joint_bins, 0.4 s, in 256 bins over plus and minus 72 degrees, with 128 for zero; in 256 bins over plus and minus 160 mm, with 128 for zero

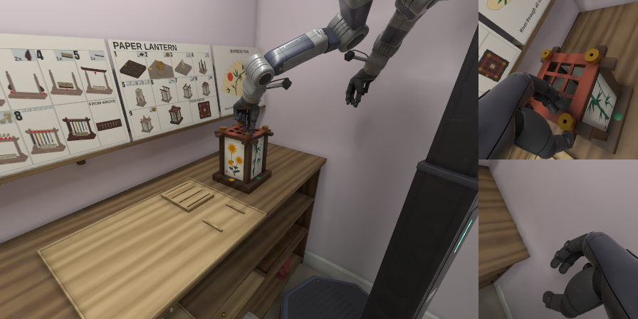R joints -97 76 139 131 -24 -33 -30, 303 -199 327, 0 0 -100, 83 -56 0, 34, tips 15 23 125, 24 71 126, 6 71 125, -10 40 67, -21 39 60. L joints -48 61 128 104 -10 -72 -107, 410 224 244, 0 0 -100, -95 30 0, 34, tips 15 -22 125, 24 -71 125, 7 -71 126, -10 -41 66, -22 -40 59. Torso joints 836. Base. Camera -255 693 498, 76 -49 -41, -53 -85 3

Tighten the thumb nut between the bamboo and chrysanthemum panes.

128 128 128 128 128 128 128 90 128 128 128 128 128 128 128 128 128 128 128 128 128 128 128 128 134 123 136 122 123 130 90 128 128 128 128 128 128 128 128 128 128 128 128 128 128 128 128 128 128 128
